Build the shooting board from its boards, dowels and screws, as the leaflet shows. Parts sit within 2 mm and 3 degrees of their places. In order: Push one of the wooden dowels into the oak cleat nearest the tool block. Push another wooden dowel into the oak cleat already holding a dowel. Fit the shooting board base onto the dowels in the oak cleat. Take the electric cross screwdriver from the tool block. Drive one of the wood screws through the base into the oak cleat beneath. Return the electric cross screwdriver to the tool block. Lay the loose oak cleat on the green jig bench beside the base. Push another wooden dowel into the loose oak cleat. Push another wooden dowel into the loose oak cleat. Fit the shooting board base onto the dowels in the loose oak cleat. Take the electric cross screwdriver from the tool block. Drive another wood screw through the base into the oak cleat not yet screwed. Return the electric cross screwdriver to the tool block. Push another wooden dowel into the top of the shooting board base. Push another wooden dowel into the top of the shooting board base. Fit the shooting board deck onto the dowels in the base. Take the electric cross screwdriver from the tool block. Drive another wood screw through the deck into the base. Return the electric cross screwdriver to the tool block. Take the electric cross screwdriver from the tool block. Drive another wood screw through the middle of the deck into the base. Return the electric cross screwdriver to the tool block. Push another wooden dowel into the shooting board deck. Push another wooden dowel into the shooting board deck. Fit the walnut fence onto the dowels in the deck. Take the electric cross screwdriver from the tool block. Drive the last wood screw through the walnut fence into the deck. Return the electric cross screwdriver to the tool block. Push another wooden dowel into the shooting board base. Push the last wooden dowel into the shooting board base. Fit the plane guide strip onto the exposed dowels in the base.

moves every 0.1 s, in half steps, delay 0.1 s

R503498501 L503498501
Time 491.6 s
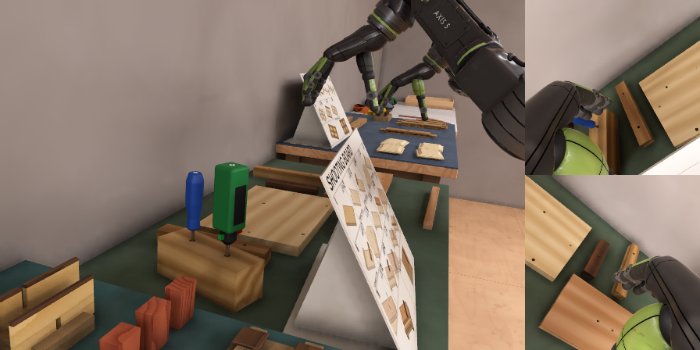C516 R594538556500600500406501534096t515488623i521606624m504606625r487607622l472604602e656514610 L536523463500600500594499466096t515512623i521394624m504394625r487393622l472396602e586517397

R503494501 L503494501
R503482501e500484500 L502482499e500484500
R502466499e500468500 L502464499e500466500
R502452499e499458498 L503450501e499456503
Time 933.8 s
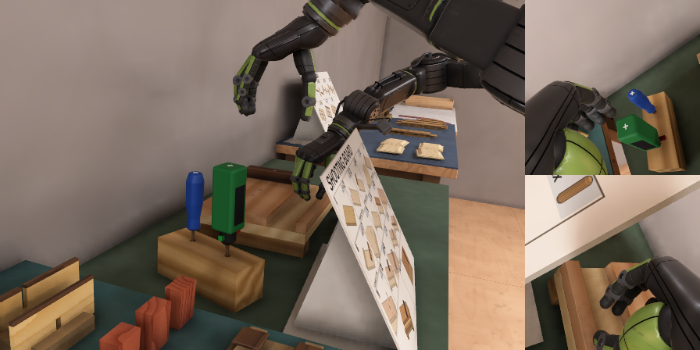C516 R531577489492600494414491450023t515528625i524565625m506566625r490540566l479539559e608511557 L506524426500600500595500469073t515497624i521409626m504410625r487409622l473407608e563501354

R489518481
R498516497
R503516501
R504514502
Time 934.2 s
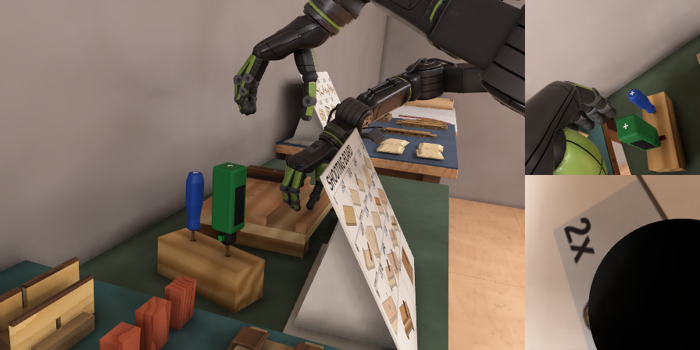C516 R527580483491599494414490451023t515528625i524565625m506566625r490540566l479539559e604515551 L506524426500600500595500468073t515497624i521409626m504410625r487409622l473407608e563500354

R504514502500500500500
R504520502
R504526502
R504532502
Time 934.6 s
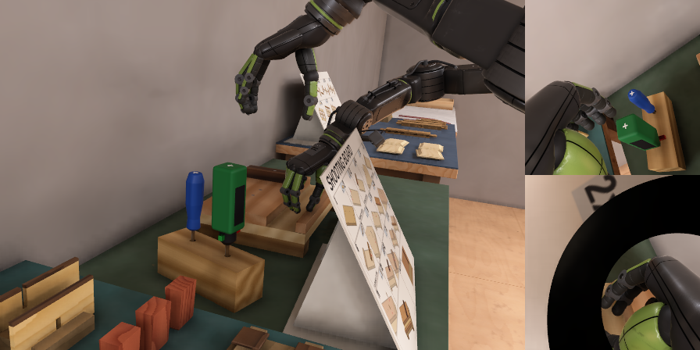C516 R527581483491599494414489451022t515528624i524565625m506566625r490540566l479539559e604516551 L506523426499600500595501469073t515497624i521409626m504410625r487409622l473407608e563500354

R505538504501500497500
R505540504t500499501
R504544502
Rt501497502
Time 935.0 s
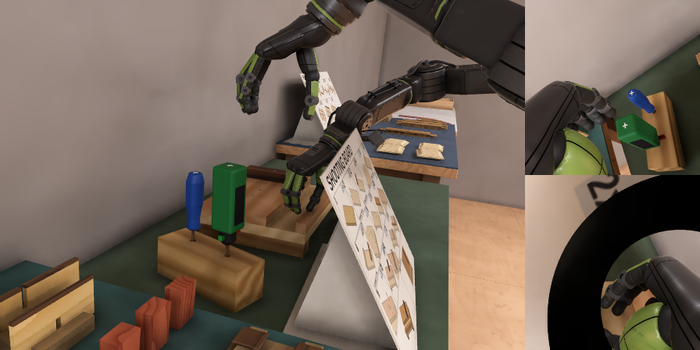C516 R528582483492600494414490450021t514530623i524565625m506566625r490540566l479539559e604516550 L507523426499600500595501468073t515497624i521409626m504410625r487409622l473407608e563501354

hold
Rt502496502
hold
Rt503495503
hold
R501540506t503494503
R503524505e504508502
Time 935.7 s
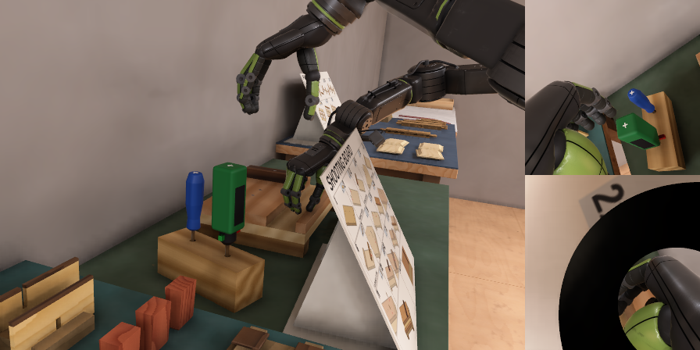C516 R528582483492600494414491450021t514530624i524565625m506566625r490540566l479539559e604516550 L507523426499600500595501469073t515497624i521409626m504410625r487409622l473407608e563501354

R505502509t504493502e506492510
R512470532
R525442562t502492501
R537436587t499501499
